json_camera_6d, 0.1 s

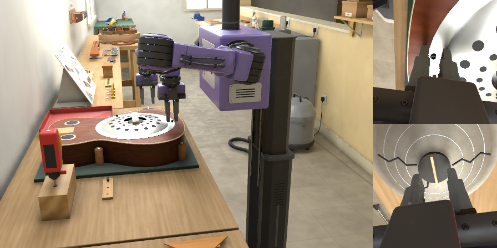R -173 -103 1806, 2 95 32, -99 7 -15, 36. L -51 -23 1448, 2 95 32, -99 7 -15, 18. Base. Camera 552, -2 -95 -32
{"right": {"position": [-0.173, -0.103, 1.806], "rotation": [0.167, 0.312, -0.935, -0.986, 0.070, -0.153], "gripper": 0.036}, "left": {"position": [-0.051, -0.023, 1.448], "rotation": [0.168, 0.316, -0.934, -0.985, 0.074, -0.153], "gripper": 0.018}, "base": [0.000, 0.000, 0.000]}

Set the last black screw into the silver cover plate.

{"right": {"position": [-0.173, -0.103, 1.806], "rotation": [0.166, 0.312, -0.935, -0.986, 0.069, -0.152], "gripper": 0.036}, "left": {"position": [-0.056, -0.040, 1.435], "rotation": [0.168, 0.316, -0.934, -0.986, 0.074, -0.152], "gripper": 0.018}, "base": [0.000, 0.000, 0.000]}
